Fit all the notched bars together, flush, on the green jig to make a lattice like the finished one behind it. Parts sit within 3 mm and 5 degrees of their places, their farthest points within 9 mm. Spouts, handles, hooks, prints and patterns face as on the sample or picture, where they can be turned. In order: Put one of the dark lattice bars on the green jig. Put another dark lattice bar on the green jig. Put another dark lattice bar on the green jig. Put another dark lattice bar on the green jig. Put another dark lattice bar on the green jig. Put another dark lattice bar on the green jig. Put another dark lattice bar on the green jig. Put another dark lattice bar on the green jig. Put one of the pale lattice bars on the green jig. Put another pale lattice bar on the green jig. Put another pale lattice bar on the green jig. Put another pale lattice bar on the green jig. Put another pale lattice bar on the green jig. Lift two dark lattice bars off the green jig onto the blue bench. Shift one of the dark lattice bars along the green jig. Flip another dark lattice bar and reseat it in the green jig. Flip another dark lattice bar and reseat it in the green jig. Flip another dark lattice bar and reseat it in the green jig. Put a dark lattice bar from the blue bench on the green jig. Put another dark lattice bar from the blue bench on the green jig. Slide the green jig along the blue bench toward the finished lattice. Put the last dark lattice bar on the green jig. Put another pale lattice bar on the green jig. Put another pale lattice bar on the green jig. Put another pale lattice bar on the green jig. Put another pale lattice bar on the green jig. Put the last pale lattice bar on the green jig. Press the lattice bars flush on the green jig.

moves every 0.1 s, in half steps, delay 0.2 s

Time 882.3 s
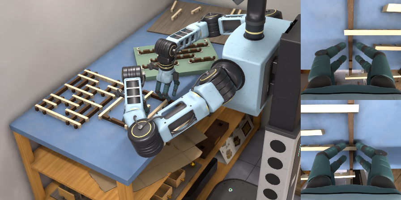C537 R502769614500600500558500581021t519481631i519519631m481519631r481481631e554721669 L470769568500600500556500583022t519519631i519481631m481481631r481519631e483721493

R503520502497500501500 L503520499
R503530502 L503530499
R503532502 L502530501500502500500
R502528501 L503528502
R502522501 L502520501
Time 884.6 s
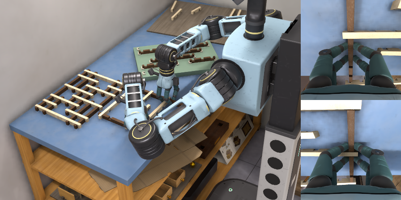C537 R502776614500600499558501581005t519490630i519512630m481512630r481490630e555724669 L470776568500600500557500582005t519510630i519489631m481489631r481511631e484723493

R502496501 L502496501
R502494501 L502494501
R502490501 L502490501
R503488499 L500488500
R503486499 L500484500
R503482499 L498480499500502500500
R502476501 L497476501
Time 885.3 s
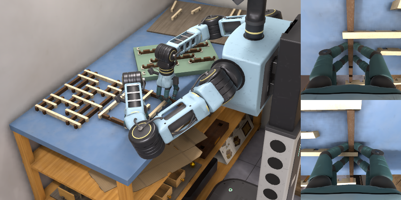C537 R502775614500600499558501581005t519490630i519512630m481512630r481490630e555723669 L470775568500600500557500582005t519510630i519489631m481489631r481511631e484723493

R502470501 L497470501
R502464501 L499464502
R503460502 L502460501
R504454500 L502454501
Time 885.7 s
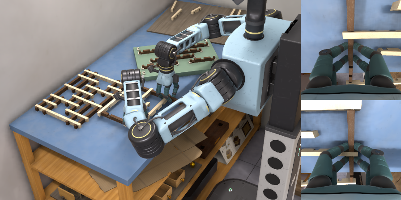C537 R502772614500600499558501581005t519490630i519512630m481512630r481490630e554722669 L470771568500600500558500582005t519510630i519489631m481489631r481511631e484722493

R504454500 L503452499
R503454499 L503454499
R503458499 L503458499
R503464499 L502464501
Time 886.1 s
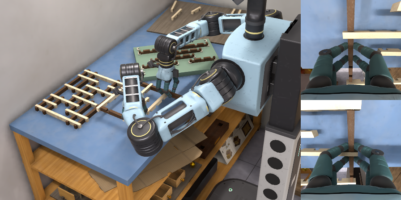C537 R502766614500600499558501581005t519490630i519512630m481512630r481490630e554719670 L469765568500600500558500582005t519510630i519489631m481489631r481511631e483720494

R502470501 L502470501
R502478501 L502478501
R502484501 L504486500
hold
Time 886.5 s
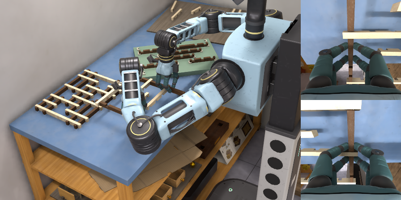C537 R502760614500600499558501581005t519490630i519512630m481512630r481490630e553717670 L469759568500600500558500582005t519510630i519489631m481489631r481511631e482719494

hold
L502496501
hold
hold
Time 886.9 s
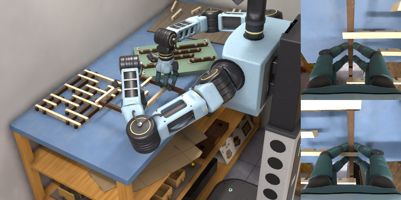C537 R502758614500600499558501581005t519490630i519512630m481512630r481490630e553716670 L469758568500600500558500582005t519510630i519489631m481489631r481511631e482718495

hold
R503498507 L505498503
R502498515500496500500 L508498510500496500500
R501498529502492501500 L514498519500492500500
R498500544502488501500 L519498529500486500500
R496500559502482501500 L526498541500482500500
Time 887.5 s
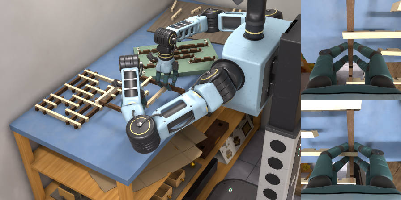C537 R501758614500600499558501582005t519490630i519512630m481512630r481490630e553716670 L470757569500600500557500582005t519510630i519489631m481489631r481511631e482718495

R493498574500478500500 L531498551500478500500e481510547
R491498584500474500500 L537498561500474500500e477498559
R489498595499472502500 L540498571500472500500e473488568
R486498603501468503500 L545498579500468500500e473486575
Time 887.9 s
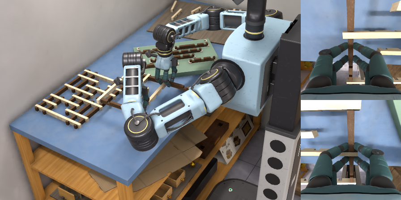C537 R501758622500600500551500586005t519490630i519512630m481512630r481490630e556715674 L473757574500600500550500586005t519510630i519489631m481489631r481511631e480720500

R485498609501466503500 L549498583500466500500e475484584
R483498612502464501500 L552498590502464501500t500482491i500530481m500530481e478484590
R482498614502462501500 L554498594502462501500e482482595
R480498616502462501500 L553498598502462501500e488486604
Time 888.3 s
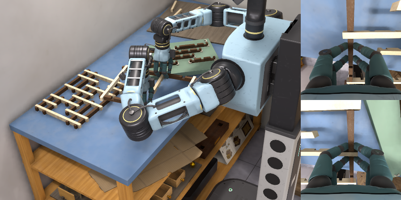C537 R498758638500600499536501593005t519490630i519512630m481512630r481490630e562714679 L479757586501600500535500594005t519510630i519489631m481489631r481511631e476719511

R479496615502462501500 L554498601502462501500e496492609
R478496612502462501500 L554498601500462500500e503490611
R479498607502464501500 L552498600500464500500e508482607
R481498600502466501500 L550498596503466499500e514482601
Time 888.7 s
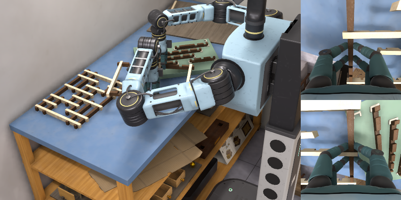C537 R495758656501600499516500599005t519490630i519512630m481512630r481490630e566712683 L487757601500600500515500599005t519510630i519489631m481489631r481511631e473716527

R481498592502468501500 L545498593503466499500e518482595
R482496584502470501500 L542498586502470501500e524492589
R483498575501472503500 L538498579502472501500
R485498564501476503500t500517491m500471482 L532498568502476501500
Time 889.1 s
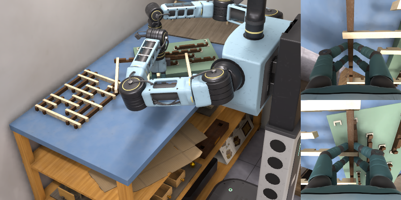C537 R492758672501600499497501600005t519490630i519511630m481512630r481490630e567710683 L494757616500600500496500600005t519510630i519489631m481489631r481511631e475714543

R488498552502480501500 L528498556503480499500
R492496538502486501500 L521498542503486499500
R494496525502490501500 L513498527503490499500
R497498512502494501500 L507498514
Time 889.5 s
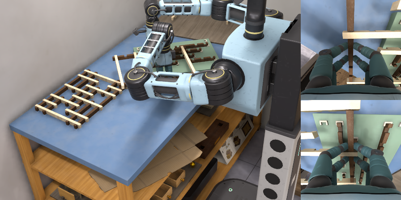C537 R489758683500600499482501598005t519489630i519511630m481512630r481490630e565709683 L499757628500600500482500598005t519510630i519489631m481489631r481511631e479713555

R498498506 L504498505500498500500
hold
hold
hold
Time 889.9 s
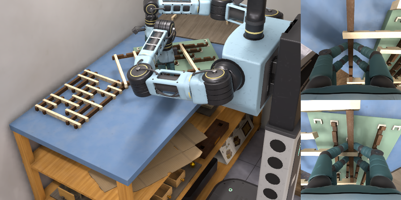C537 R488758686500600500478500598005t519489630i519511630m481512630r481490630e564708682 L501757632500600501477500597005t519510630i519489631m481489631r481511631e481713559

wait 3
B500499499
B500498499
B500497499
B500497499
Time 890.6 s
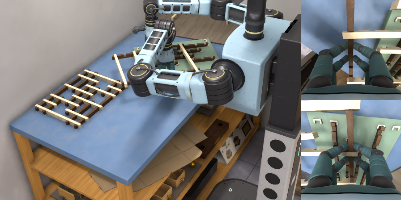C537 R488758687500600500478500598005t519489630i519511630m481512630r481490630e565708682 L501757633500600500477500597005t519510630i519489631m481489631r481511631e481713559

B500497499
B500497499
B501496499
B501496498
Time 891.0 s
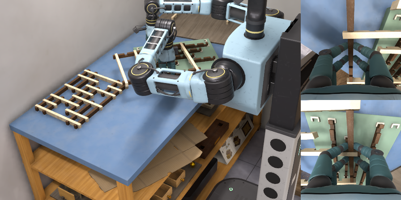C537 R489758688500600500478500598005t519489630i519511630m481512630r481490630e566708683 L502757634500600500477500597005t519510630i519489631m481489631r481511631e481713561

B500495498
B500495498
B500495498
B500495497
